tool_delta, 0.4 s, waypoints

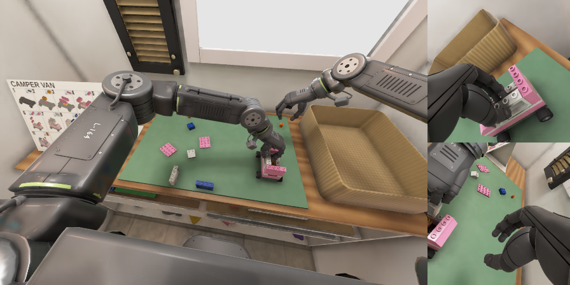R 270 356 404, 0 100 0, -95 0 31, 28, tips 13 19 104, 20 59 105, 5 59 105, -8 34 56, -18 33 50. L 196 427 277, 1 100 -3, -99 2 11, 14, tips 12 -25 104, 20 -50 106, 6 -51 105, -8 -34 48, -18 -33 44. Base. Head 8 51. Camera 539, 0 78 62, 100 0 0

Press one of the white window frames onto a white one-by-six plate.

R500500500500500500501t500501500i500500500m500500500r499500500l500500500 L500500491500500500510t500504500i500493500m500496500r500500501l500501502 B500500500 E499500
